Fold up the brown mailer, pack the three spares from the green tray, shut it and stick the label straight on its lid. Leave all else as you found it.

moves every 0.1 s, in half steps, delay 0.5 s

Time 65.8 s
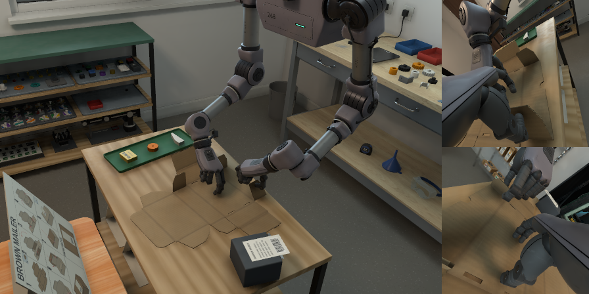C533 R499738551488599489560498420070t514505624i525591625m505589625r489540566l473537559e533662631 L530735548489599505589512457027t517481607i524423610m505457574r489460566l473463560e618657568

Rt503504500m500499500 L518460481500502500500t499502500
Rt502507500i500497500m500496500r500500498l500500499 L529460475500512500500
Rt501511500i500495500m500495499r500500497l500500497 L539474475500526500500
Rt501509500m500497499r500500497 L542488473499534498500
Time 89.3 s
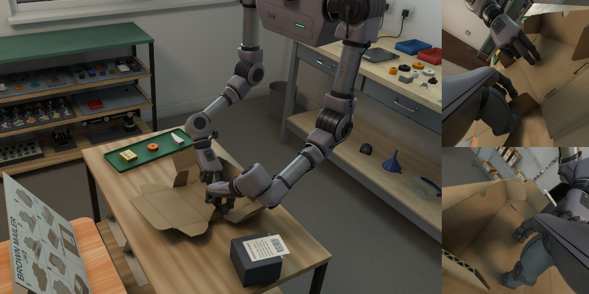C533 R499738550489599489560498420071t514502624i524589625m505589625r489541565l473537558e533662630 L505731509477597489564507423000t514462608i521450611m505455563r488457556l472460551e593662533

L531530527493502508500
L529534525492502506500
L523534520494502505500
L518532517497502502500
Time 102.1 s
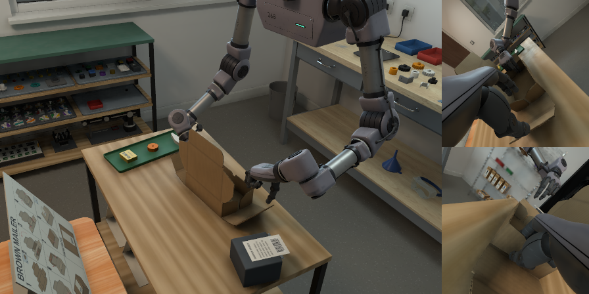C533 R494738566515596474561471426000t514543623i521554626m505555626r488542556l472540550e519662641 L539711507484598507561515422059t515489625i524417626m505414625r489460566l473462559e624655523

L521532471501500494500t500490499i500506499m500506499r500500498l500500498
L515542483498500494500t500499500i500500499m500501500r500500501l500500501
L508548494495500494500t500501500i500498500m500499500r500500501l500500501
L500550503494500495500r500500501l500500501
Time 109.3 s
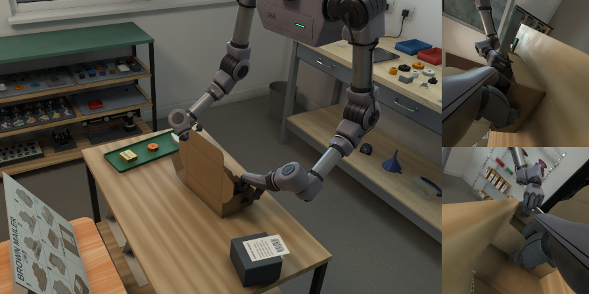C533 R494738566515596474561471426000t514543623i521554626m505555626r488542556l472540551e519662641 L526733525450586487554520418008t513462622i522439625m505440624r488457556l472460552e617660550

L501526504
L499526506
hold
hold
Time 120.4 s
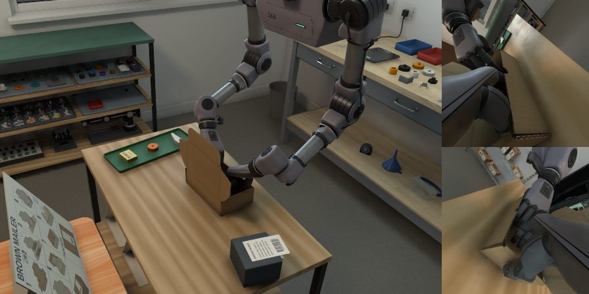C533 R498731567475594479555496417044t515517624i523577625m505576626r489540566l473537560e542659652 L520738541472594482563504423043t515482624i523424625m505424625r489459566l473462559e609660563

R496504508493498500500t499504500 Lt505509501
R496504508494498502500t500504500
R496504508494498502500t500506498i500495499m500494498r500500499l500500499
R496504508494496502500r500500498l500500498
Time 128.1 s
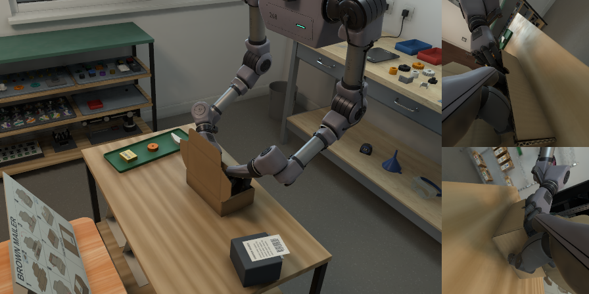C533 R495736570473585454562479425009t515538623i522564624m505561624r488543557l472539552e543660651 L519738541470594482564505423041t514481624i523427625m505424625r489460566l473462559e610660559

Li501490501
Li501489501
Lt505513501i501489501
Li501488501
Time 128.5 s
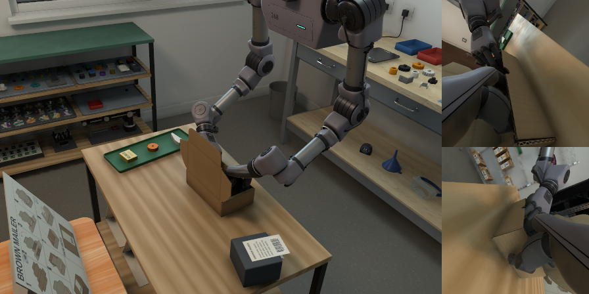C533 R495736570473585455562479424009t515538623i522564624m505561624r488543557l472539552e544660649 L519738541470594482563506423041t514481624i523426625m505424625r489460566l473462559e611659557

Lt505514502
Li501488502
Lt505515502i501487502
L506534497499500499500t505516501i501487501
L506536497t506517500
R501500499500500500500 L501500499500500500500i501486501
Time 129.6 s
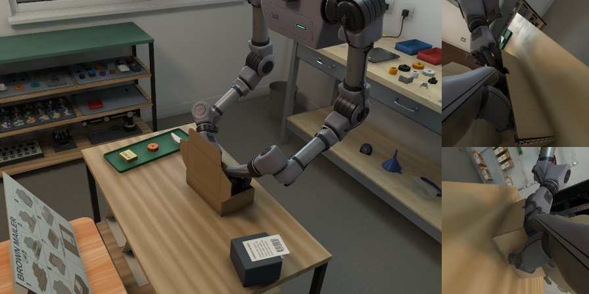C533 R495736570473585455562479424009t515538623i522564624m505561624r488543557l472539552e544660649 L519738540471594481563505423040t515480625i523426625m505424625r489460566l473462559e611659557

Rt500497500i500503500m500502500 Lt498490500
Rt500492500i501506500m500506500r500500501l500499502 Lt499492500
Rt500487501i501511501m500510500r500499504l500499504
Rt500485501i501512501m500511500r500499505l500499505
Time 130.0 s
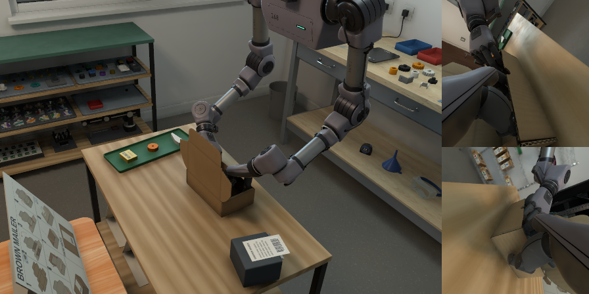C533 R495735570473585455562479424011t515537623i522564624m505562625r488542558l472539552e545660650 L519738540471594481563504423058t519494625i524418626m505424625r489460566l473462559e611659557

Rt500489501i501508501r500499505l500499505
Ri500503500r500499504
Rt500497500i500499500r500499503l500500502
Ri500498500
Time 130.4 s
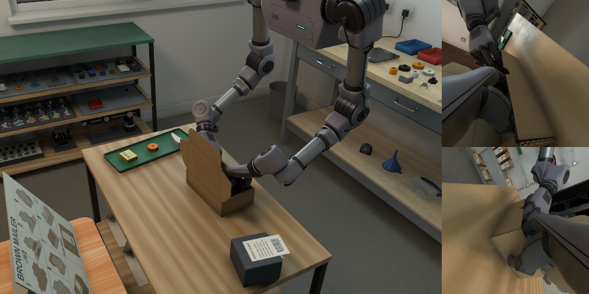C533 R495735570473585455562479424021t515531623i523570624m505566625r488542558l473539553e545660650 L519738540471594481563504423045t515484625i523423625m505424625r489460566l473462559e611659557

Ri500497500
hold
R500504500
hold
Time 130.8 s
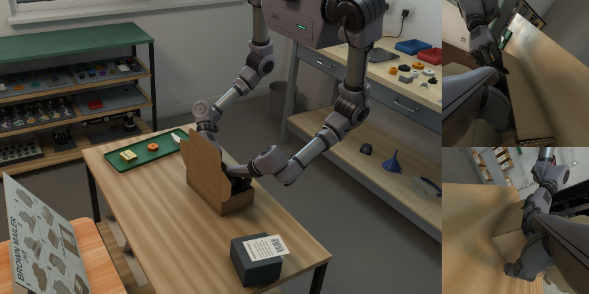C533 R495735570473585455562479424044t515518624i523579625m505576625r489540565l473537559e545660650 L519738540471594481563505423044t515482625i523423625m505424625r489460566l473462559e611659557

hold
hold
R500494500
R500484500
R501472501 Lt500501499
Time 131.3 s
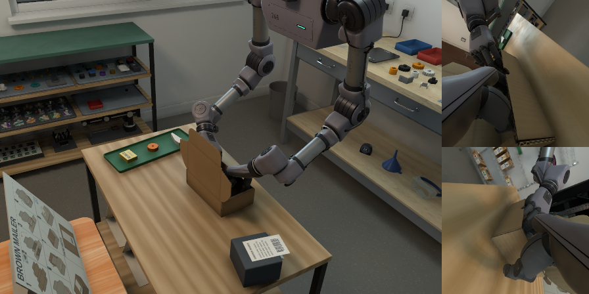C533 R495735570473585455562479424043t515518624i523576625m505576625r489540566l473538559e544660650 L519738540471594481563505423044t515482625i523423625m505424625r489460566l473462559e611659557

R499460501501500499500
R496434501506500492500
R491414505508500482500 L499502501
R475428523505502473500 L500506503500502500500
R459454541500504467500 L504510504499506499500
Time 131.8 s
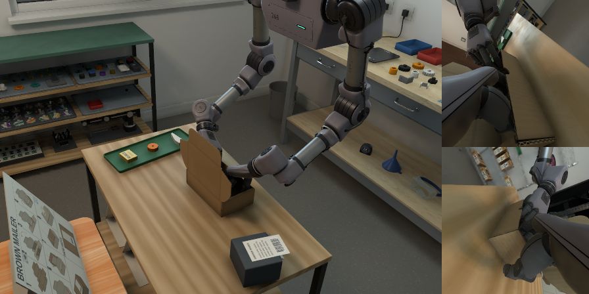C533 R495732570473585455562479424043t515518624i523576625m505576625r489540566l473538559e546660651 L519738540471594481563505423044t515482625i523423625m505424625r489460566l473462559e611659557

R449470551497506465500 L507516504499508499500t500499501
R450480552495506466500 L508520506499506499500
R449484551493506466500 L510520505500504497500
R444486542491508467500 L508520506500504497500
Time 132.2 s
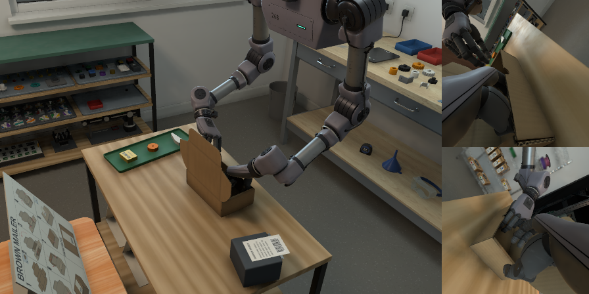C533 R494719571480589458560477423043t515518624i523576625m505576625r489540566l473538559e545659655 L519738540471594482563505423044t515483624i523424625m505424625r489460566l473462559e611659557

R440496515484508471500
R438508487478508477500 Li500498501
R437514468474510478500
R437514463474510481500 Lt502498500
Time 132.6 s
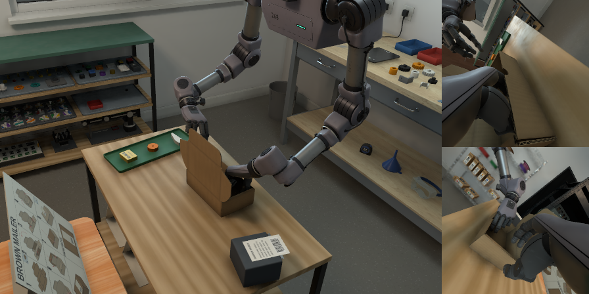C533 R484712583504589455547459422043t515517624i523576625m505576625r489540566l473538559e528656664 L519738541470594482561504421044t514483624i523425625m505424625r489460566l473462559e611659556

R439516461475510482500
R448514456476508484500 Li500497501
R490510443483506488500
R534506440492504494500
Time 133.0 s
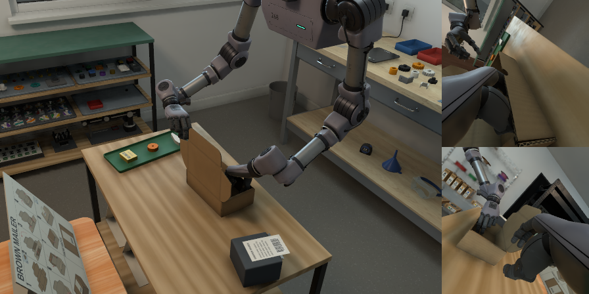C533 R470712581518579442533439428043t515517624i523576625m505576625r489540566l473538559e515658655 L519738541470594482560504420044t514483625i523425625m505424625r489460566l473462559e611659556

R554506476497506497500 Lt503498500i500496501
R552502520501508499500 Lt503498500
R555502544501512499500
R561502539500516500500
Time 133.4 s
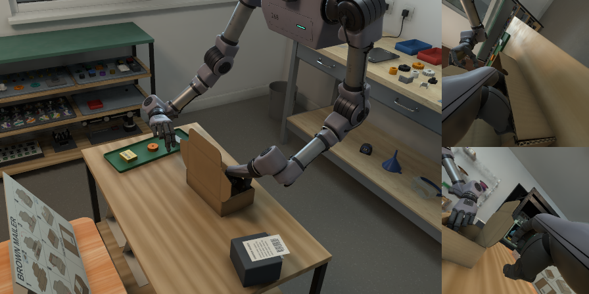C533 R461714570522565427521424438043t515517624i523576625m505576625r489540566l473538559e502657638 L519738541470594483560504420044t514484624i523425625m505424625r489460566l473462559e611659556

R569502523500522500500
R571502505499528501500i500501500 Li500496501
R570502484499530501500
R563500468500532500500i500503500 Lt504497500i500495501
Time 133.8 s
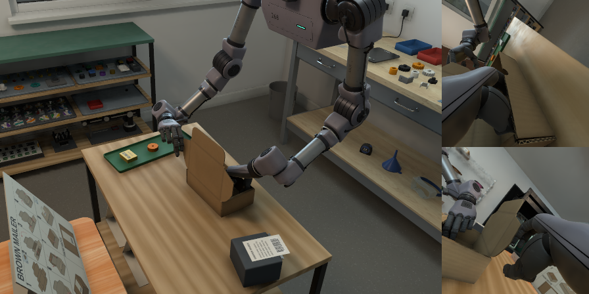C533 R472714570519564426516423438043t515517624i523576625m505576625r489540566l473538559e516660644 L519738541470594483560505420044t514483624i523425625m505424625r489460566l473462559e611659556

R544500453500530500500i500503500
R528502446500528500500i500504500
R513500447500526500500i500503501
R506500453500524500500i500503501m500501501 Li500495501
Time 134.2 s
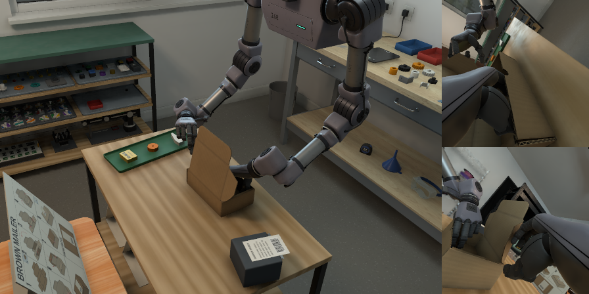C533 R485714571504564424504424436042t515517624i523574625m505576625r489540566l473538559e537660651 L519738541470594483560505420044t514483624i523425625m505424625r489460566l473462559e611659556

R495500463500518500500 Lt504498500
R494500470500510500500i500499500 Lt505498500
R493500481m500503501
R499500496 Li500495501
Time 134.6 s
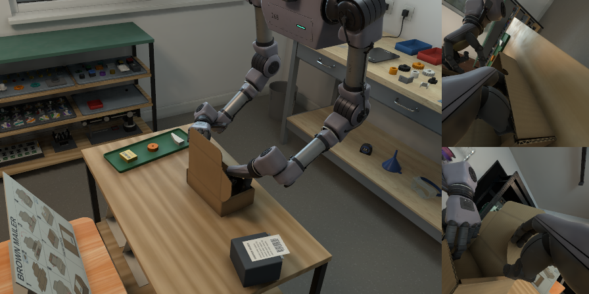C533 R491714561488564424490424436043t515517624i523577625m505575625r489540566l473538559e553659644 L519738541469594483560505420044t514483624i523424625m505424625r489460566l473462559e611659556

R508502523500494500500m500504501
R517502547500486500500i500499500
R519502564500478500500
R518500566501474501500
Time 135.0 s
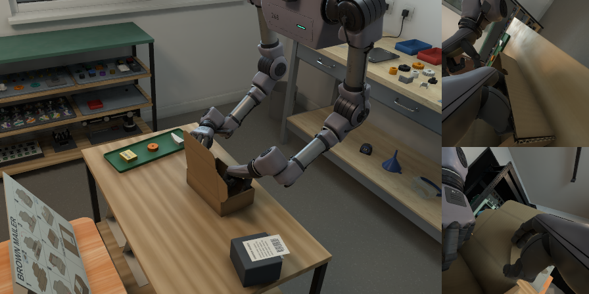C533 R489714554482564425485423438043t515517624i523577626m505574625r489540566l473538559e555659638 L519738541469594483559505420043t514482624i523424625m505424625r489460566l473462559e611659556

R519500543510476505500m500501500 Lt505498501
R518498516520480506500m500499500
R517498501524484508500 Lt505498501
R517496501525484509500
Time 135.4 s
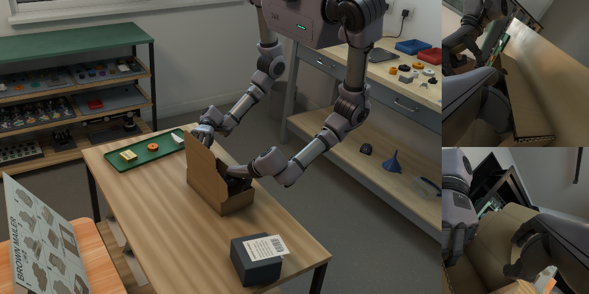C533 R492714562489564424490423437044t515517624i523576626m505577626r489540566l473538559e554659645 L519738541469594483559505420043t515482624i523424625m505424625r489460566l473462559e611659556

R520498503524484511500
R518498502522484509500
R520498501522482509500
R517496501522484509500 Lt506500500
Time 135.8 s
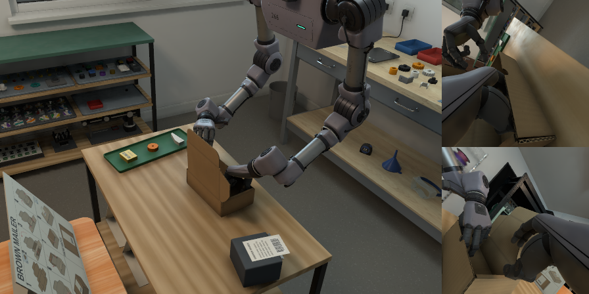C533 R496714567496571430502430429044t515517624i523576626m505577626r489540566l473538559e552658651 L519738541470594483559505420043t515482625i523424626m505424625r489460566l473462559e611659556

R511498503514490506500
hold
Lt506500500
hold
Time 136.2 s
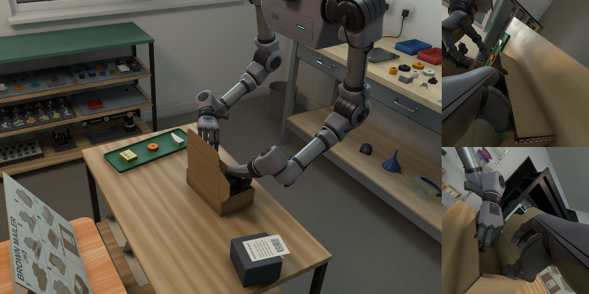C533 R500714567498583444518446418044t515517624i523576626m505577626r489540566l473538559e552657655 L519738541470594483560504420043t515482625i523424626m505424625r489460566l473462559e611659556

L507522504
Lt506500500
hold
R501500504
Lt506500500
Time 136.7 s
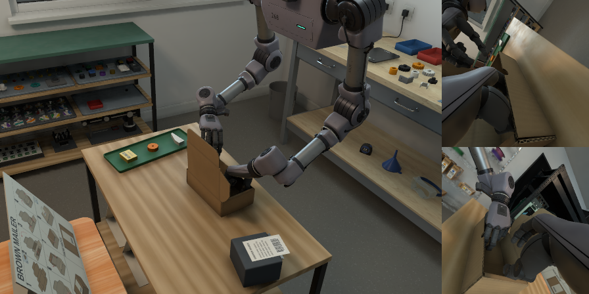C533 R501714567498586450523451416044t515517624i523576626m505577626r489540566l473538559e552657656 L519738541469594483559505420043t515482624i523424626m505424625r489460566l473462559e611659556

R501500504501500499500 Li501495500
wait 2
L508476506t506503500i501493501m500498500
R503502500501498501500 L513432505
R509506492510492510500 L513406488504498499500t499502500i500499500
R512512481516488520500 L519414465511498500500t495500501i500504500
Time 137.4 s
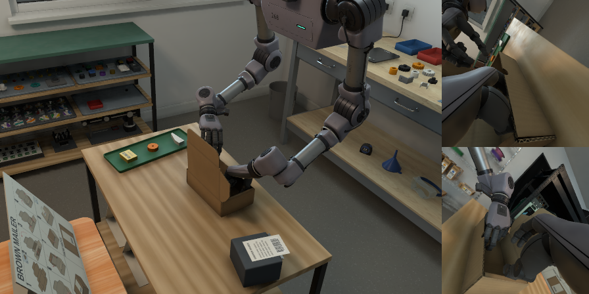C533 R501714568499587450523451416044t515517624i523576626m505577626r489540566l473538559e552657656 L519738541469594483559505420043t515482624i523423625m505424625r489460566l473462559e611659556

R516514474522484523500 L532440434523500503500i500505500
R518516475523482525500 L544466412532498505500t497500500
R516516476523482525500 L545478399537498507500
R518518478523482525500 L547482398538498508500
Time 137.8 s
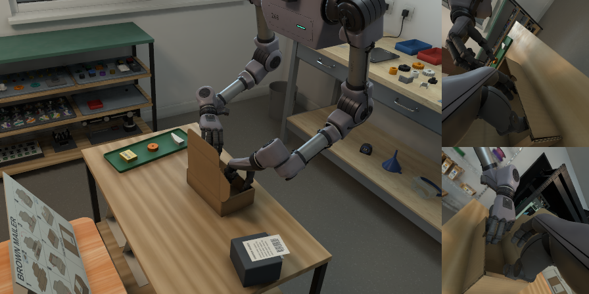C533 R502715568497588452526455415044t515517624i523576626m505577626r489540566l473538559e552657655 L521726541471594484560505420050t520485624i524417626m505422625r489460566l473462559e616658557

R518526478522484523500 L543486402535496508500
R516540479521484522500 L535488403535496508500
R512566486514490515500 L507496417534494512500
R504588496 L474504428532492517500
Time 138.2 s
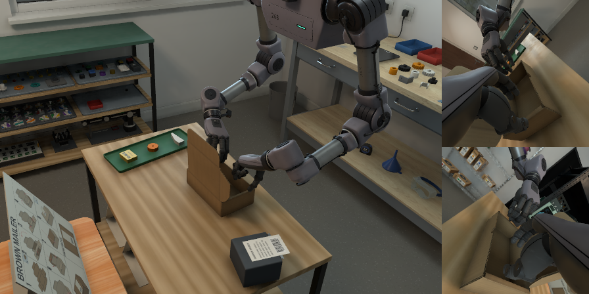C533 R505718563485593467544476413044t515517624i523576626m505577626r489540566l473538559e555658649 L529717525468595503560523423048t515485624i523422626m505422625r489460566l473462559e625657536

R500574503 L452512441531490518500
R499542501500500500500 L442514445529490519500
R500524500 L438516449528490518500
R500520503 L435514460526490519500
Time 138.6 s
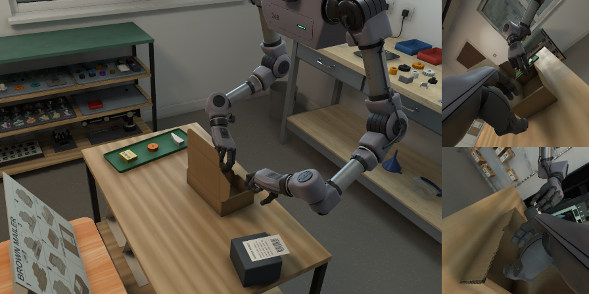C533 R508725559474594477554494416044t515517624i523576626m505577626r489540566l473538559e559658642 L536714508462589524560543432048t515485624i523422626m505422625r489460566l473462559e627655521

R500518503i500501500 L436510505519492515500
L448506549510494507500
L491506558504494502500
L534502539500492500500
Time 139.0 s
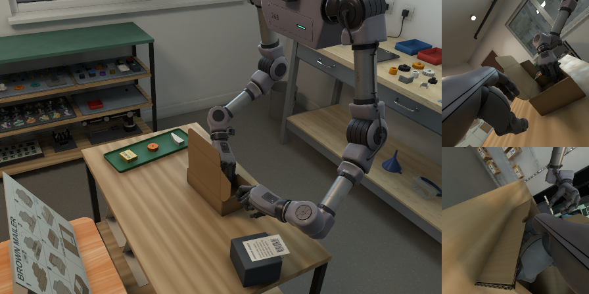C533 R508738559474594478555495417043t515517624i523576625m505577626r489540566l473538559e555659638 L524716495447574541555567451048t515485624i523422626m505422625r489460566l473462559e604657511

L557500534500488500500
L555500544500484500500i500500499
Rt501500501 L541500555500478500500
Ri500501501 L526500563500472500500
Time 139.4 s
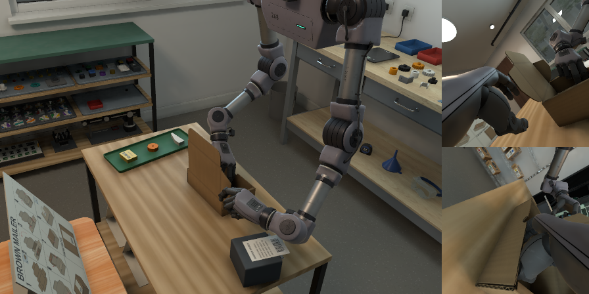C533 R508738559474594478555495416043t515518624i523577625m505577626r489540566l473538559e555659638 L514717501439565546552576461048t515485624i523422626m505422625r489460566l473462559e594659514

L509500571501470501500
L490500568500470503500
Ri500502501 L469500557499470501500i500498501
Rt502500501 L456500544500470500500i500497501
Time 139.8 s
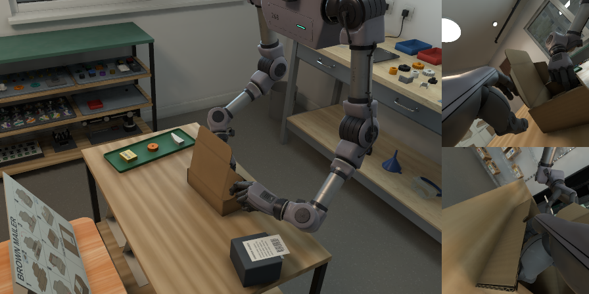C533 R508738559474594478555495416044t514517624i523576625m505577626r489540566l473538559e555660638 L524717509435566538557575467047t515485624i523423625m505422625r489460566l473462559e611660526

Ri500502501 L451500530500472500500
L454500518500476500500
Rt502499500 L462500509500484500500m500499500
L467500503500492500500i500501500
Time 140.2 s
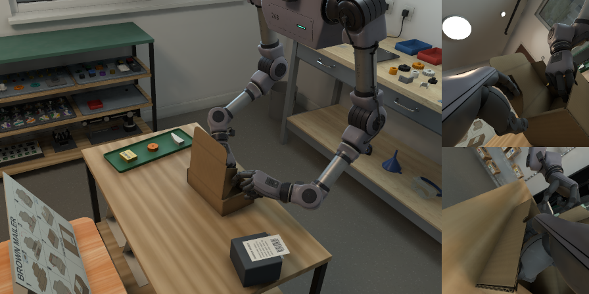C533 R508738559474594478555495416043t514517624i523576625m505577626r489540566l473538559e555660638 L522717522428565522563576481047t515485624i523423625m505422625r489460566l473462559e619659545

Ri500503500 L479500501m500497501
L493500498m500496501
Rt502499500 L521500499500506500500
L547500497500514500500m500496501
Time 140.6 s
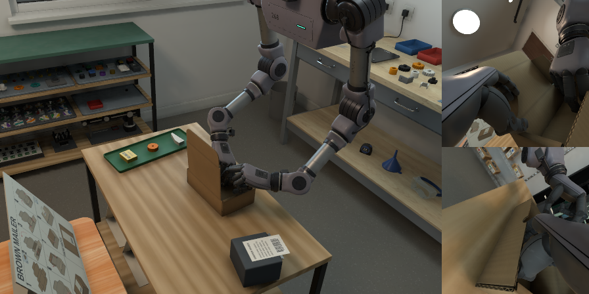C533 R508738559474594478555496416043t514518625i523576626m505577626r489540566l473538559e555659638 L514717526425565511565576492047t515485624i523421626m505424625r489460566l473462559e615659555

Ri500502501 L563500479500524500500m500497500
Rt503498500 L563500459500530500500
Rt503497500 L550500436500534500500
Rt503498501 L535498426503534497500m500502500
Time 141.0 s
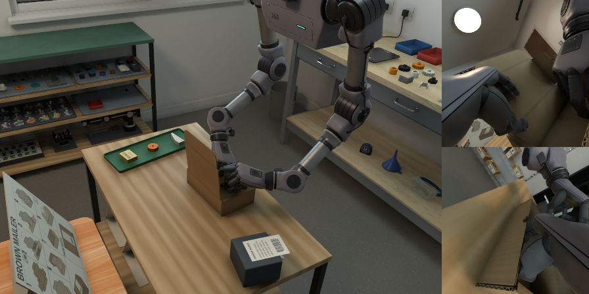C533 R508738559474594478555496416043t515518624i523576625m505577626r489540566l473538559e555660638 L511717526425565509565576493047t515485624i523422626m505423625r489460566l473462559e612659556

L513486441520518489500
L499476470539498477500
L495474489546488470500
L493474487545488469500
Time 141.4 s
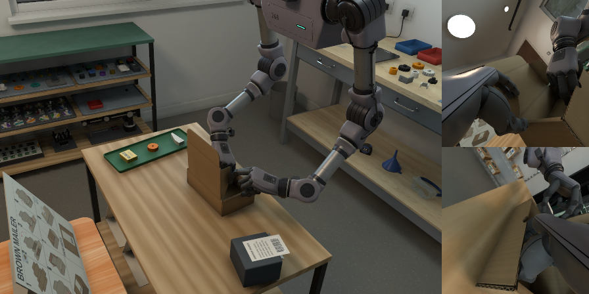C533 R508738559474594477555495417044t515517624i523576625m505577626r489540566l473538559e555660638 L524717519428565525562576479049t515484624i523422626m505420625r489460566l473462559e619659542

Ri500503501 L493472484546488470500
L493472487546486470500
L495472489546486470500
L493472487546486470500
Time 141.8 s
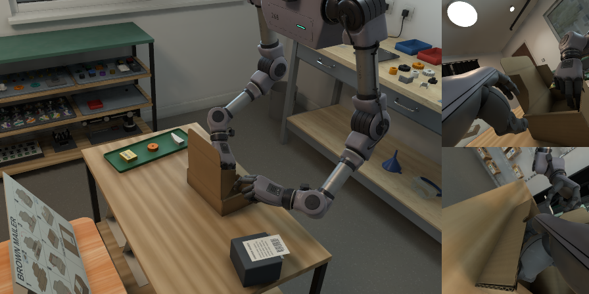C533 R508738559474594478555495417043t515518624i523576625m505577626r489540566l473538559e555660638 L526714512437566541569572490048t515485624i523422626m505422625r489460566l473462559e619659532

Rt503497501 L495472486549486470500
L493472487548488472500
L479458487540490476500
L465440486532492478500
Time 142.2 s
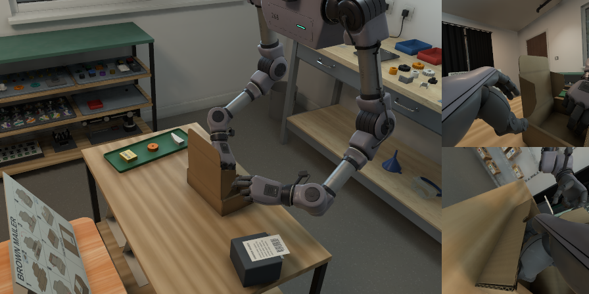C533 R508738559474594477555495417043t515518624i523576625m505577626r489540566l473538559e555660638 L525707509448561560584550521048t515485624i523422626m505422625r489460566l473462559e623657530

Rt503497500 L449422487519494488500
L444420490
L462446495
L487480498500500500500
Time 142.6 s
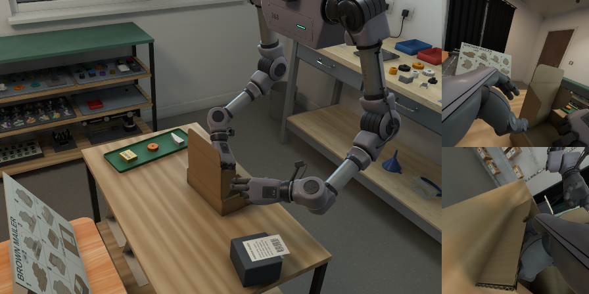C533 R508738559474594478555496417043t515518625i523576626m505577626r489540566l473538559e555660638 L523700507454549574589521541048t515485624i523422626m505422625r489460566l473462559e624656526

Ri500504501
hold
L498500504t500498500i500502500m500502500
Ri500505500 L484498524t500495500i499506500m500505500
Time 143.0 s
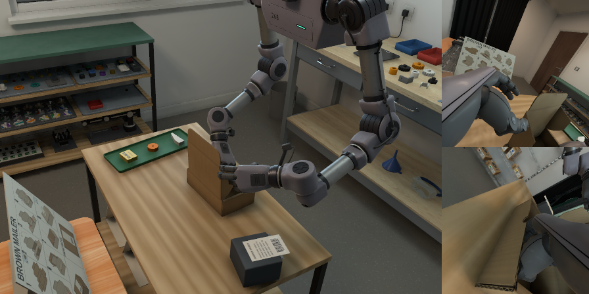C533 R508738559474594477555495417043t515518624i523576626m505577626r489540566l473538559e555660638 L512685505455545577588513545048t515485624i523422626m505422625r489460566l473462559e621656521

L470494544500498500500m500505500
L463492554t500496500i499506500m500505500
L463492557500498500500t500496500i499506500m500505500
Rt503496501 L462492555500498500500t500496500i499506500m500505500
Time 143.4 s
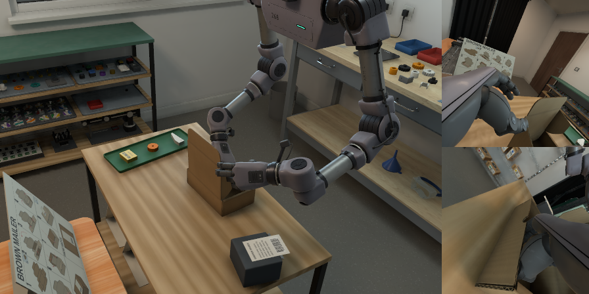C533 R508738559474594477555495417044t515517624i523576626m505577626r489540566l473538559e555660638 L512685505455545577589513545047t515484624i523422626m505422625r489460566l473462559e621656521

L466494551500498500500t500496500i499506500m500505500
Ri500504501 L478494532t500496500i499506500m500505500
Lt500496500i499507500m500505500
Rt503495501 Lt500496500i499507500m500505500
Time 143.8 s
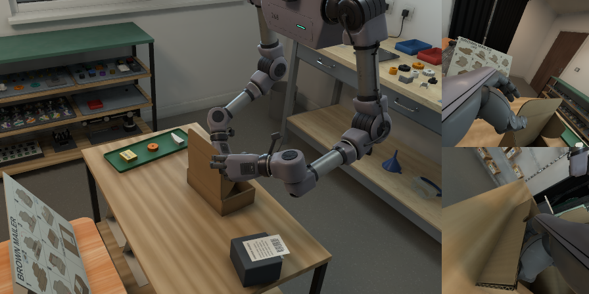C533 R508738559474594478555496417043t515518624i523576625m505577626r489540566l473538559e555660638 L505683516454545576588513546034t515479624i523430626m505429625r489460566l473462559e616659530

Lt500495500i499507500m500506500
Lt500495500i499507499m500506500
Lt500495500i499507499m500506500
Ri500504501 Lt500495500m500506500
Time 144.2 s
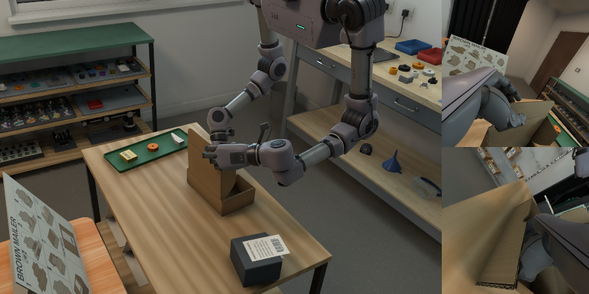C533 R508738559473594478555496417043t515518624i523577625m505577626r489540566l473538559e555660638 L500682523453545576587513547022t515474624i522438626m505435626r489460566l473462559e612661537

Lt500495500m500506500
Rt503495500 Lt500495500m500505500
L503500503497500506500t500493498i500504499m500503498
L511502509482500528500t502481492i499511495m500507494r500500497l500500498
